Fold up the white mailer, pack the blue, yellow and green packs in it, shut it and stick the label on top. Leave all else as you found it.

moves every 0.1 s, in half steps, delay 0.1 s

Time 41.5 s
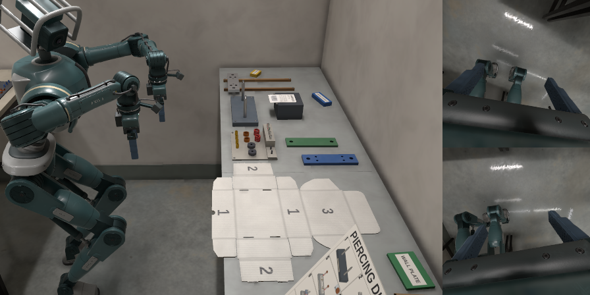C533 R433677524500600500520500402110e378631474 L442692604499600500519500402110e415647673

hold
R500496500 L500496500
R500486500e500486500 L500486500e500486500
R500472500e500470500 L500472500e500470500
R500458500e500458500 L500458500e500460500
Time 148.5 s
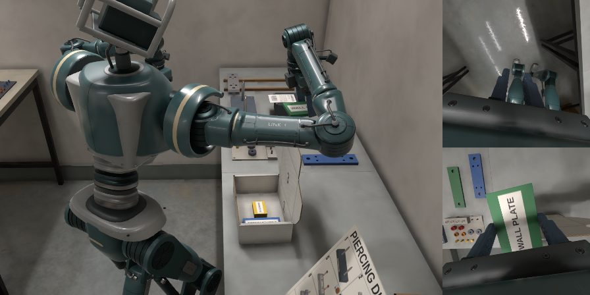C533 R564639517523597504519500402075e565620450 L443674595500600500583500445025e370632607

hold
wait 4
R501498502e501500506
R500496504e502500504
Re501498502
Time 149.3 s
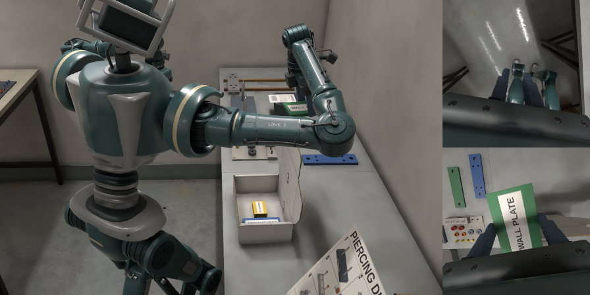C533 R564639518523597504519500402075e566620450 L443674595500600500583500445025e370632607

Re500498500
hold
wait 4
B499500497
B497501489
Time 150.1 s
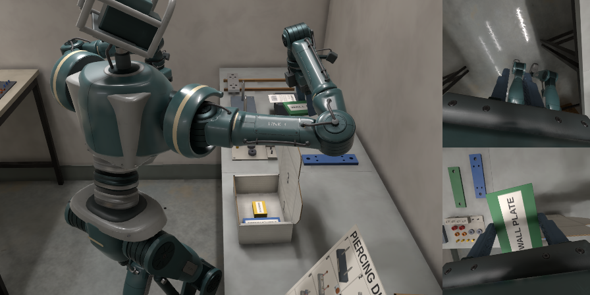C533 R564639518523597505519500402075e565620450 L443674595500600500583500445025e370632607

B495502478
B493503468
B491504458
B488504449
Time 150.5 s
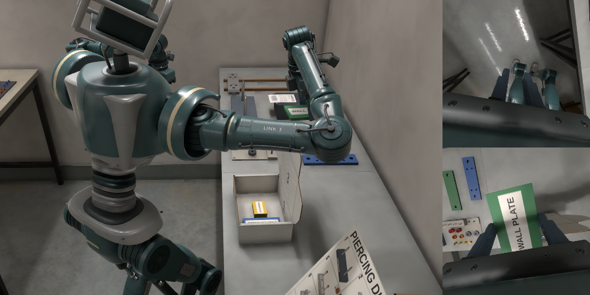C533 R564639507523597503512500401075e558620437 L448674592500600500579500438025e378632611

B486505442
B485506435
B484507429
B483507425
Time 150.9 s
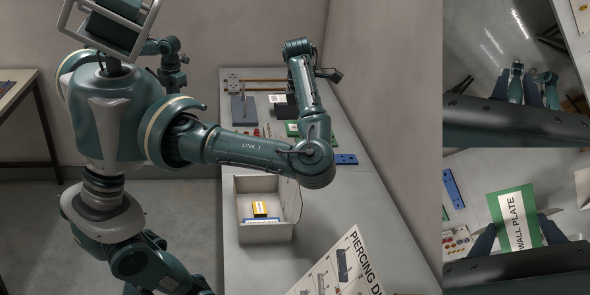C533 R559639480523597499494500400075e540620410 L461674585500600500566500425025e397632616

B483507422
B483508420
B482508420
B482508422
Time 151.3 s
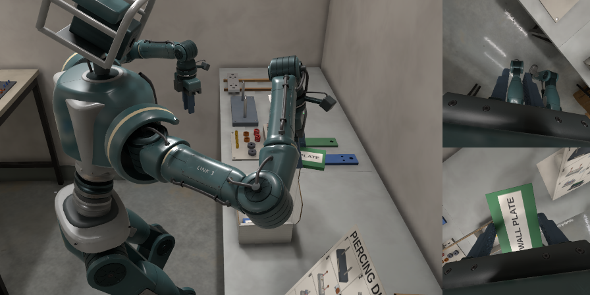C533 R548639451523597494473500404075e518620390 L474674574500600500549500413025e414632618

B483507424
B484507427
B485506432
B486505439
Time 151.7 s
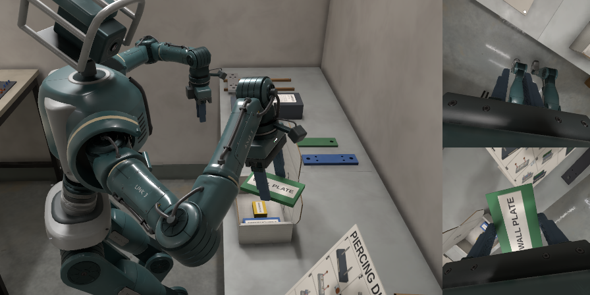C533 R528639422521597489452500412075e486620370 L485674559500600500528500404025e437632615

B488505447
B490504455
B492503464
B494502474
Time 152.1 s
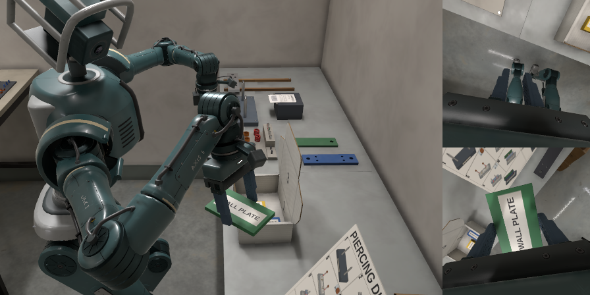C533 R509639404518597485437500423075e456620359 L491674546500600500510500401025e455632609

B496501484
hold
hold
R502502504 B500500500
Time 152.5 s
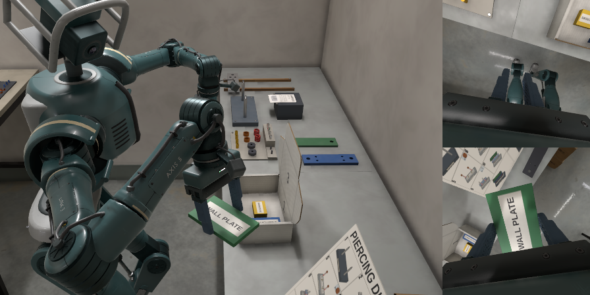C533 R504639400518597485434500425075e451620358 L492674543500600500506500400025e457632608

R506512522500494500500
R511524548500486500500
R518540578500476500500
R526550598500470500500
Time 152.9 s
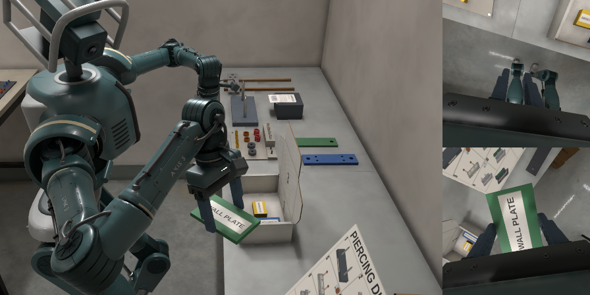C533 R505642405518597485437500422075e454620359 L492674543500600500506500400025e457632608

R527554606500468500500e569506541
R526556609502468499500e572508551
R526556609502468499500e569512554
R526556609502468499500
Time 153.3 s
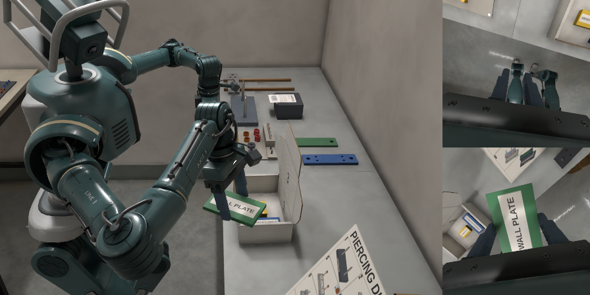C533 R512655430522597490459500409075e473623371 L492674543500600500506500400025e457632608

R526554609500466500500
R526552609502466499500
R525554607502468499500
R527556606502470499500
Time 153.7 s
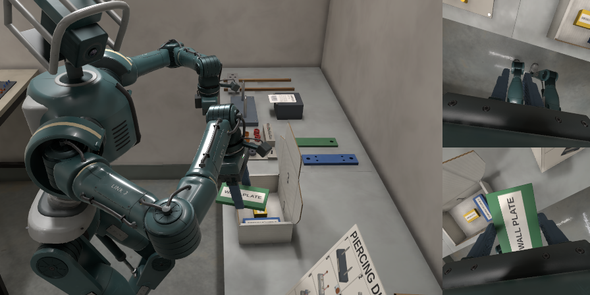C533 R518667453523597496483500401075e487628387 L492674543500600500506500400025e457633608

R533560604500474500500
R537562600500478500500
R543566593502482499500
R547572582501488497500e520528577
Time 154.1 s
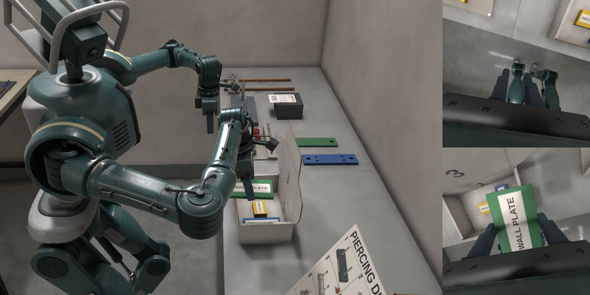C533 R524678473523597499500499400075e494633401 L492674543500600500506500400025e457633608

R542584562501494497500e511530561
R534592540
R518586516
R508572503
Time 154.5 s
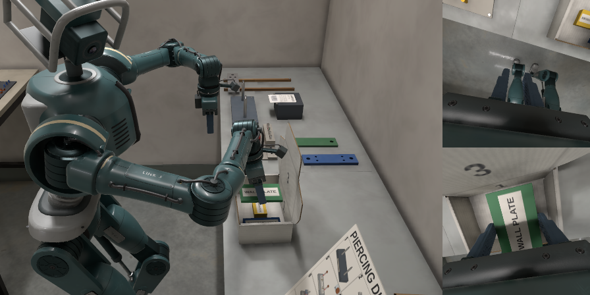C533 R533698487524597501506500400075e496642416 L492674543500600500506500400025e457632608

R503560497500500500500
R501550497
R499540498
R500530500
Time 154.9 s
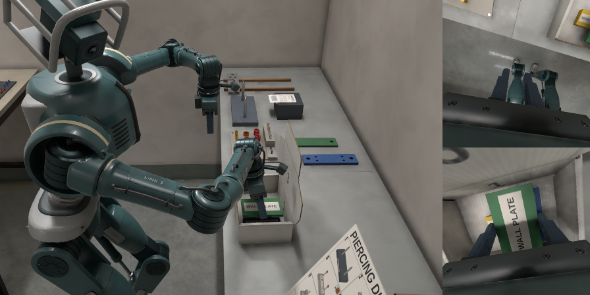C533 R534711487524597501506499400075e495648417 L492674543500600500506500400025e457632608

R502516499
R500508500502500499506
hold
R500502500500500500500
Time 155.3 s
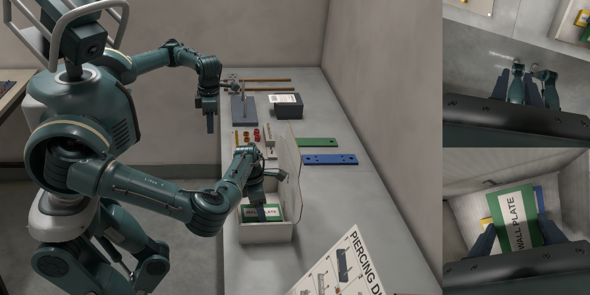C533 R534714487524597502506500400080e495650417 L492674543500600500506500400025e457632608

hold
R500500500
hold
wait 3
R498502496
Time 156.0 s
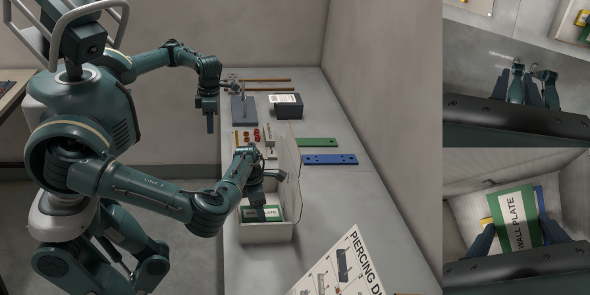C533 R534714487524597501506500400081e495650417 L492674543500600500506500400025e457632608

hold
hold
hold
R501478502
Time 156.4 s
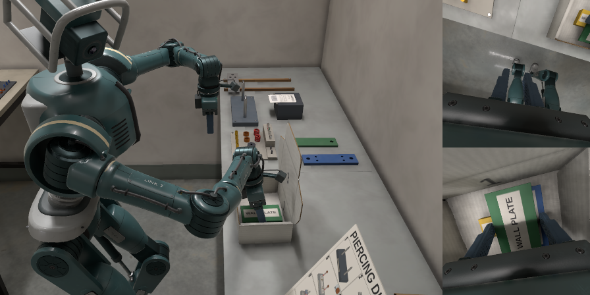C533 R534714487524597501506500400081e494650417 L492674543500600500506500400025e457632608

R502456504e508474498
R501446502e509468496
R500446500
R502434499
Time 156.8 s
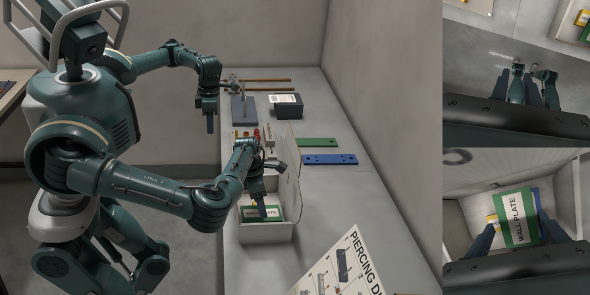C533 R534704487524597501506500400081e496644416 L492674543500600500506500400025e457632608

R501428497500498500497 L502500499500502500500
R501444488500490504500 L511500499497508497500
R499466478501480511497 L527500501495518494500
R499464461501462517500 L548502500490536489500
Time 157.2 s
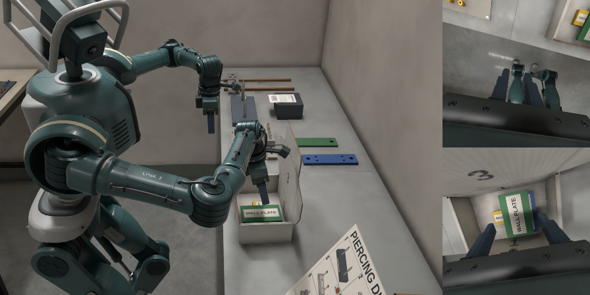C533 R534692485520598504514501401075e496639413 L494674543502600498500498400025e457633608

R500452443502446523497 L568502499484550483500
R499444432503438525500 L577502500482558480500
R501444425506434522497 L581500498482560480500
R506450418510434507500 L581500498482562480500
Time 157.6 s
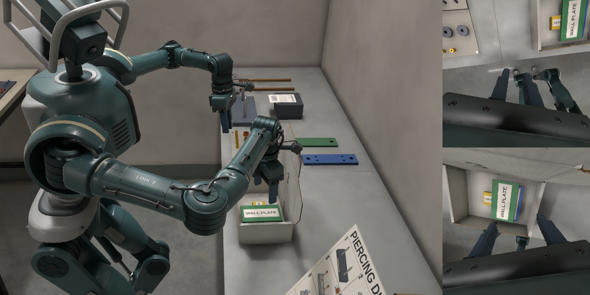C533 R533680471500599511554510416069e494634401 L510675542511598482459488410025e456635608

R514460410513436490497e466482421 L581500498481562478500
R518470406517438475500 L578502497481562478500
R524476409522440468497 L578500497481562478500
R538486430529440471500 L578500497481564478500e534508473
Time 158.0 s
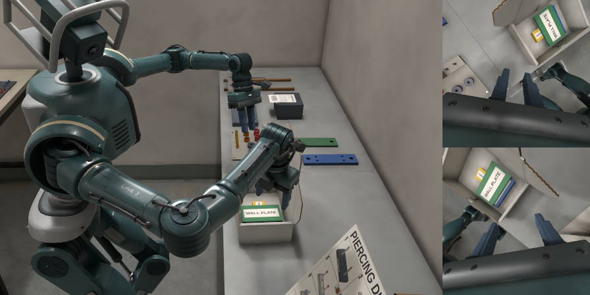C533 R537673451507596526587507451063e483633382 L527675542513591462422485440025e460638605

R554494455532440479497 L576498498482562480500e542508463
R566502485534444489500 L572498500482558480500
R570506503533448496497 L564502499483554482500
R557508509526458499500 L549502502487542486500
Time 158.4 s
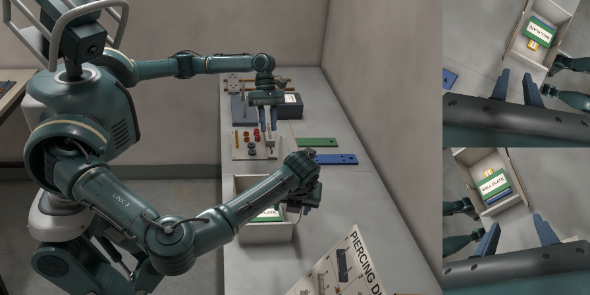C533 R550672446500586552600504492057e484637384 L543675541504583445402492481025e470640595

R538504507519472498497 L533500500491528491500
R520502504510486498500 L515500500497514493500
R505500502502494499497 L504500500
R500500500
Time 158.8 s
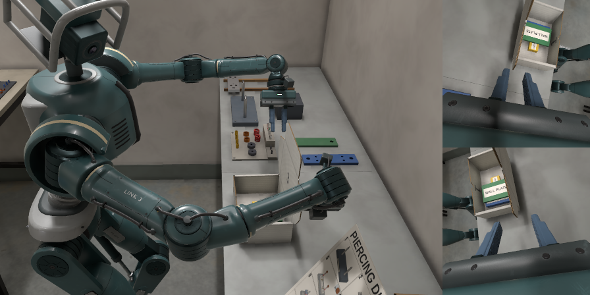C533 R555673447493581559600504506051e488638391 L547675541501581441400497494025e475640590

R500500500499500498497
L500500500500500500500
R500500500500502500497
hold
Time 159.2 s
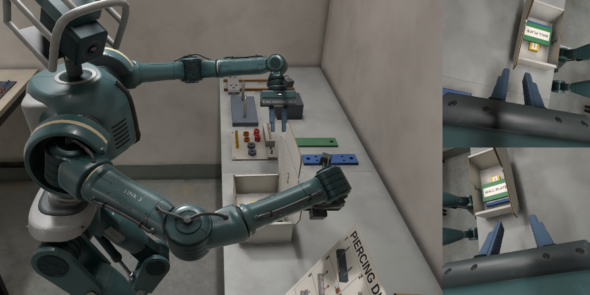C533 R555673447494581559600503506045e488638391 L547675541501581441400497494025e475640590

R500500500500500500497
hold
R500500500500500500497
hold
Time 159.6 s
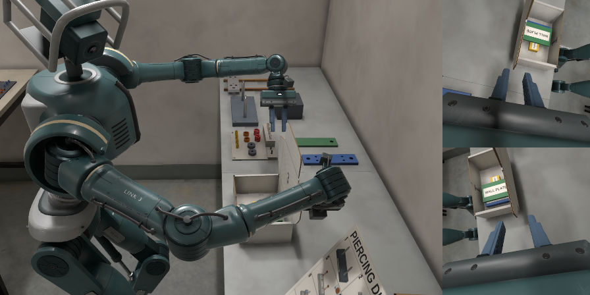C533 R555673447494581559600503506039e488638391 L547675541501581441400497494025e475640590

R500500500500500500497
hold
R500500500500500500497
hold
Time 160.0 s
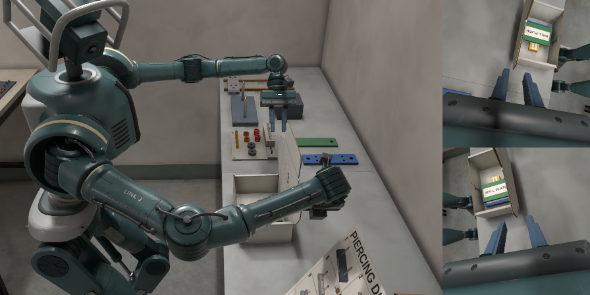C533 R555673447494581559600503506033e488638391 L547675541501581441400497494025e475640590

R500500500500500500497
hold
R500500500500500500490 L500500500500500500495
R500512509 L502514490
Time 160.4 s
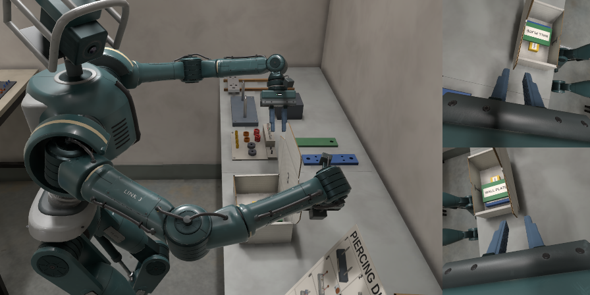C533 R555673447494581559600503506021e488638391 L547675541501581441400497494020e475640590

R498532525500500500493 L504534476500500500493
R495544533 L505546469
R495542531 L504542470
R497530521 L501530478
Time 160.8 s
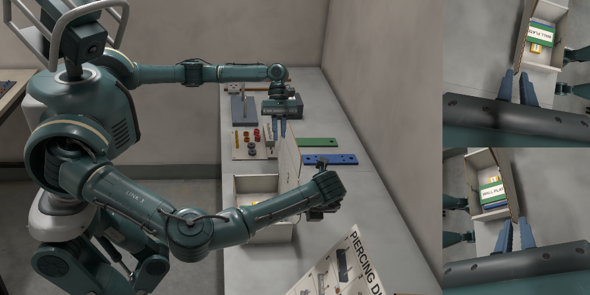C533 R554680453494581559600504506014e488642393 L548683535501581441400496494013e476644588

R500518513500500500486 L500516487500500500487
L500508496
R499502503
R498502501
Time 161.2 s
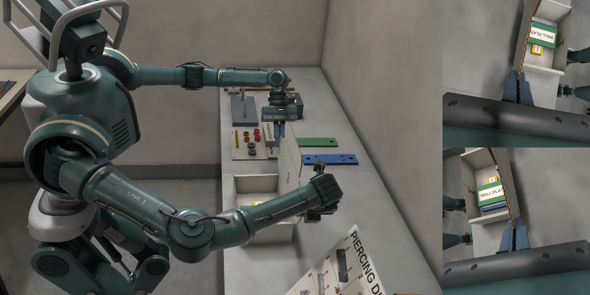C533 R554683454494581558600503506003e488643394 L548685534501581441400496494002e476645587

hold
R496502500500508500500 L496502500500490500500
R489502501498524501500 L488502499502474499500
R479500503498540501500e466500445 L480502496502458499500e457504551
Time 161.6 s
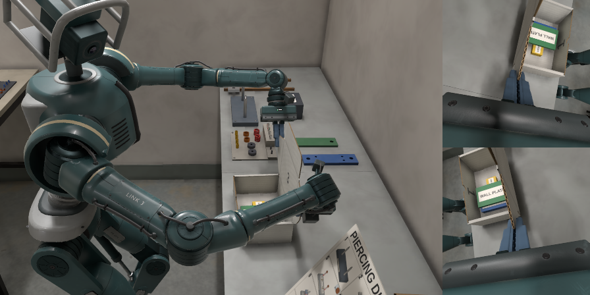C533 R553683454499581558600503498002e486644390 L547685534506581442401496485002e473646590

R474500505500552500500e458496438 L477502493502448499500e449500557
R469500510500560500500 L473502490502440499500
R470498512500564500500 L474502486502436499500
R470498516500564500500 L476502482502436499500
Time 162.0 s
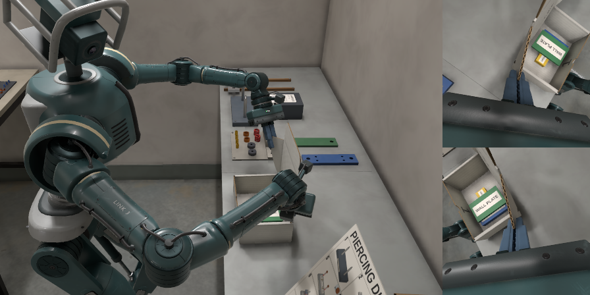C533 R547683456525581552590501456002e477643378 L541685532531581451416498445002e463646601

R473498519501564502500 L477502480502436499500
R477498522501562502500 L480504476502436499500
R480498524501562502500 L482504475500436500500
R484498527501564502500 L486504474500436500500
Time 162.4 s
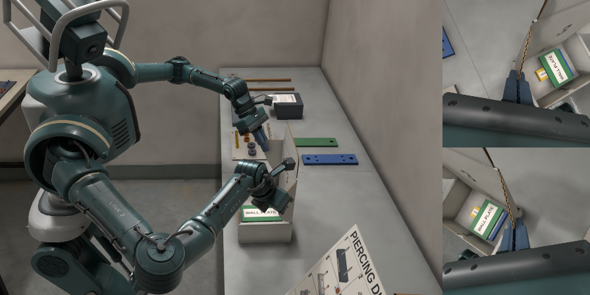C533 R542683460547581534559500419002e477643377 L537685527551581472452499412002e462647601

R487498530501564502500 L491504471500436500500
R489500529502560499500e540512559 L493504470499440498500
R490500527503556497500 L495506474500446496500
R488506521506544489500 L490512478499456487500
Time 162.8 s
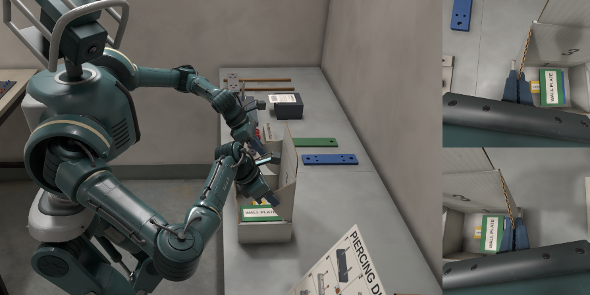C533 R539683465559580509517499401002e485646389 L535685521560580497495500400002e471652590

R481512516506530475500 L482518484499468474500e508528474
R475520507507516462500 L475528489501482460500
R473528504508506450500 L472536496503494450500
R471534500508500446500e468548488 L473542499505500445500
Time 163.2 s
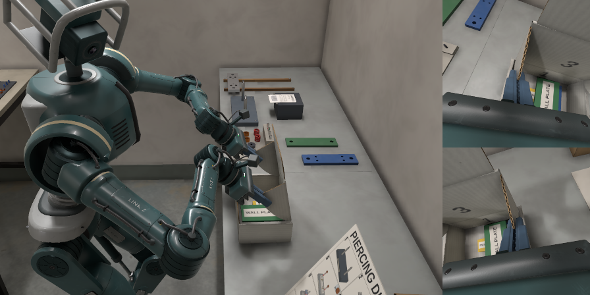C533 R534688467580560501501500400002e483656392 L530689519580560507511498401002e469660588

R476536500508496446500e467546491 L477544502507502444500
R480534500506494451500e469544495 L484542503508504450500
R485530500505494458512e475538498 L488536503509504456500
R490520502504494472500 L495526503506502471500
